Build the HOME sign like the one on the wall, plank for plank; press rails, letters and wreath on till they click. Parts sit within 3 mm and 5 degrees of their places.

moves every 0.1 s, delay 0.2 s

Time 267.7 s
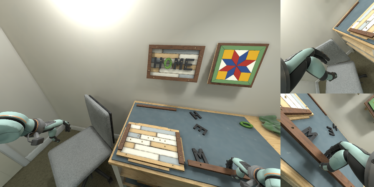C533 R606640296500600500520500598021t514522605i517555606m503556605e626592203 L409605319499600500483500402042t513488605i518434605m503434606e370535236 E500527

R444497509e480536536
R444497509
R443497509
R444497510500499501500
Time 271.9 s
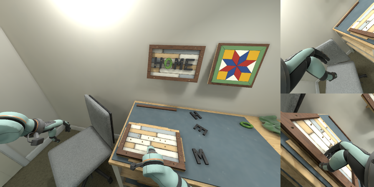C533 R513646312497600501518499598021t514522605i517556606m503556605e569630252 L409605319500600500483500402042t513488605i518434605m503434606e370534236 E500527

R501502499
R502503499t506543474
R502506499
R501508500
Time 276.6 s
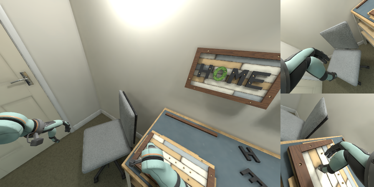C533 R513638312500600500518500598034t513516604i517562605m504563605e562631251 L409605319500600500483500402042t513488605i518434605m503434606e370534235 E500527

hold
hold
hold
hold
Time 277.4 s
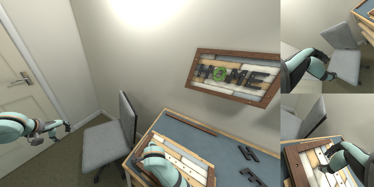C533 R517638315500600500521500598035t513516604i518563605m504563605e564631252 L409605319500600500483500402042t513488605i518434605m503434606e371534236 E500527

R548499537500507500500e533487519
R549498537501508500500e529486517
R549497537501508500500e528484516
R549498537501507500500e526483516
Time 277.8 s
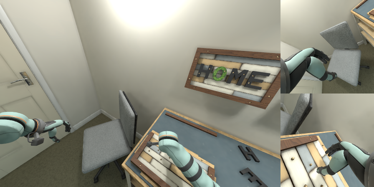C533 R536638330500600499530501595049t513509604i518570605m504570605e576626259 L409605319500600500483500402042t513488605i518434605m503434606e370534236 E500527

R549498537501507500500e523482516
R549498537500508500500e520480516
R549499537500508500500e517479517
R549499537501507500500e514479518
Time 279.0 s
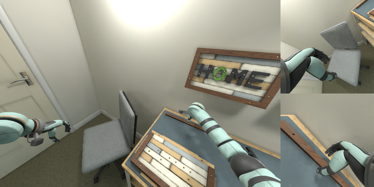C533 R594642377500600499557501582050t513508604i518570605m504571605e594600283 L409605319500600500483500402042t513488605i518434605m503434606e370534235 E500527

hold
R500499499
hold
hold
hold
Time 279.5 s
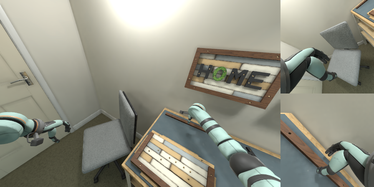C533 R596644378500600500557500582050t513508604i518570605m504571605e593599284 L409605319500600500483500402042t513488605i518434605m503434606e370534235 E500527

hold
hold
R499499498
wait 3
R501503499t500506500i500495500m500495500
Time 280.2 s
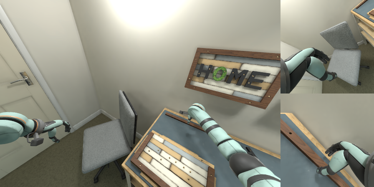C533 R596644378500600500557500582050t513508604i518570605m504571605e593599284 L409605319500600500483500402042t513488605i518434605m503434606e370534235 E500527

R501508499
R501510499i500495500
R501511499t500504500i500495500m500495500
R500509498t500504500i500495500
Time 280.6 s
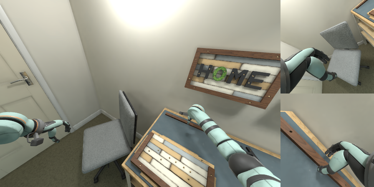C533 R596647378500600500557500582041t513513604i517566605m504567605e593600284 L409605319500600500483500402042t513488605i518434605m503434606e370534235 E500527

R500505498i500495500m500496500
Rt500504500i500495500m500496500
R501499499t500504500i500495500m500496500
Rt500504500i500494500m500496500
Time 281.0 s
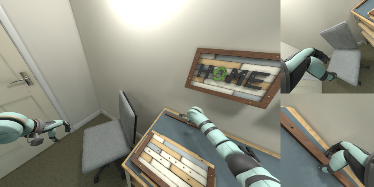C533 R596651378500600500557500582032t513517604i517561605m504562605e592601284 L409605319500600500483500402042t513488605i518434605m503434606e370534235 E500527

Rt499504500i500497500m500496500
Rt499504500i500501500m500496500
Rt500499500m500496501
Rt500501499i500498499m500501500
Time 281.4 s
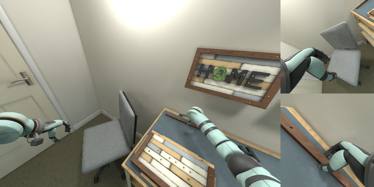C533 R596651378500600500557500582024t513520605i517556606m504557605e592601284 L409605319500600500483500402042t513488605i518434605m503434606e370534235 E500527

Rt501506499i500494499m500499499
Rt501513497i500491498m500498498
Rt501515497i500490498m500496499
Rm500496499
hold
Ri499490497
Ri499492498
hold
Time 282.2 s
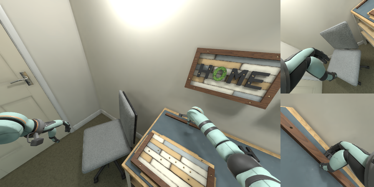C533 R596651378500600500557500582022t513522605i518555606m504556605e592601284 L409605319500600500483500402042t513488605i518434605m503434606e370534235 E500527

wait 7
R500489499
R500479499
R500477499
R500480499499500500500
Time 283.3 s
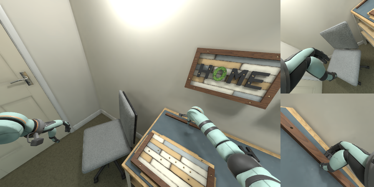C533 R596649378500600500557500582022t513522605i517556606m504556605e592600284 L409605319500600500483500402042t513488605i518434605m503434606e370534235 E500527

R501487499
hold
R500498499
hold
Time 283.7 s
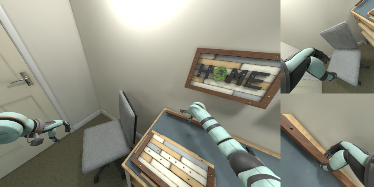C533 R596642378500600499557501582022t513522605i517556606m504556605e593599284 L409605319500600500483500402042t513488605i518434605m503434606e370534235 E500527

R499498497
R493497489
R485497479501501500500
R477496468e507520478
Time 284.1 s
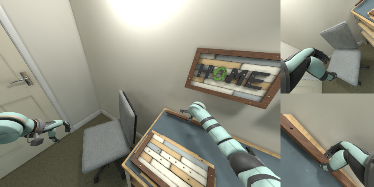C533 R596641377500600499557501582022t513522605i517556606m504556605e593599284 L409605319500600500483500402042t513488605i518434605m503434606e370534235 E500527

R470495460e505523474
R467496455501500501500e499525472
R465495454501501501500e494525472
R464495453
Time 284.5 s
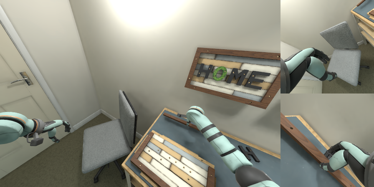C533 R586640364500600501557499582021t513522605i517556606m504556605e596608274 L409605319500600500483500402042t513488605i518434605m503434606e370534235 E500527

R465497454500501501500
R468499457
R471501461
R477503470e487513484
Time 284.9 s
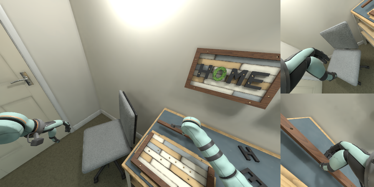C533 R570639344499600503558498581021t513522605i517556606m504556605e592619262 L409605319500600500483500402042t513488605i518434605m503434606e370534236 E500527

R485505480e493508489
R493503490
hold
R500499499
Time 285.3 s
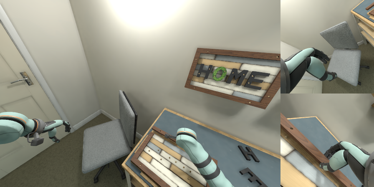C533 R560640331499600503559498581022t513522605i517556606m504556605e586626254 L409605319500600500483500402042t513488605i518434605m503434606e370534236 E500527

hold
R500500499
R501503499501500500500
R501507498
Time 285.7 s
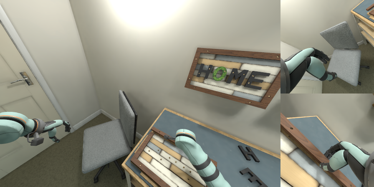C533 R560641331499600503559499581022t513522605i517556606m504556605e586626253 L409605319500600500483500402042t513488605i518434605m503434606e370534236 E500527

R501507498
R501504499
R500501500
R500500499
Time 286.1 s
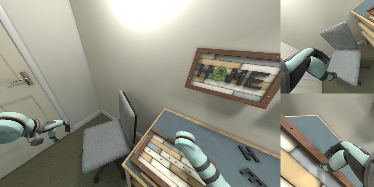C533 R560643330499600503559498581022t513522605i517556606m504556605e587626252 L409605319500600500483500402042t513488605i518434605m503434606e370534236 E500527

hold
R500499498
R500500498
R500501499
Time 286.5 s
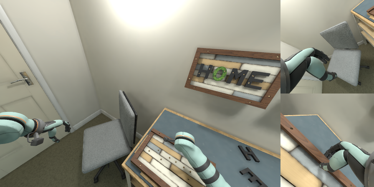C533 R559644330499600503559498581022t513522605i517556606m504556605e587626252 L409605319500600500483500402042t513488605i518434605m503434606e370534236 E500527

R501502499
R501502499
hold
hold
